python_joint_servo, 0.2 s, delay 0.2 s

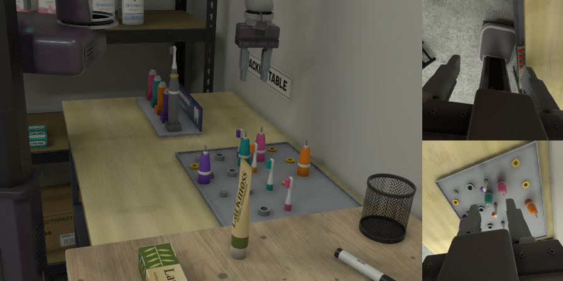R joints 77 23 32 93 2 32 -90, 152 -564 218, 1 0 -100, 21 -98 0, 40. L joints -17 7 10 127 0 37 17, 334 103 327, 0 0 -100, 0 -100 0, 94. Torso joints 874. Base. Camera -1050 -503 549, 92 3 -39, 5 -100 5
right.servo_j([1.340, 0.406, 0.564, 1.618, 0.029, 0.551, -1.576])
right.gripper.move(0.040)
left.servo_j([-0.299, 0.122, 0.168, 2.215, 0.002, 0.637, 0.297])
left.gripper.move(0.094)
torso.move(0.874)
base.move(0.000, 0.000, 0.000)

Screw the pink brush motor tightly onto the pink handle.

right.servo_j([1.416, 0.631, 0.587, 1.457, 0.014, 0.459, -1.928])
left.servo_j([-0.298, 0.122, 0.168, 2.216, 0.001, 0.637, 0.297])
